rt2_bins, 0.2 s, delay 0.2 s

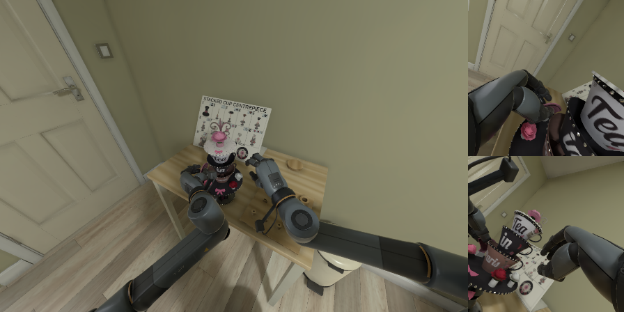R 512 -112 937, 83 23 -51, 49 14 86, 20, tips 17 29 124, 25 65 125, 6 65 125, -13 40 66. L 571 65 893, 87 -34 -34, -37 -93 -1, 13, tips 17 -32 123, 25 -61 125, 6 -62 125, -13 -40 65. Base. Head -6 39. Camera 136 -10 1299, 78 -9 -62, -11 -99 0

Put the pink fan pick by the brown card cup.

0 128 121 128 128 128 128 199 128 127 128 128 129 128 128 129 128 128 128 128 127 129 128 128 128 128 221 128 128 128 128 128 128 128 128 128 128 128 128 128 128 128 128 128
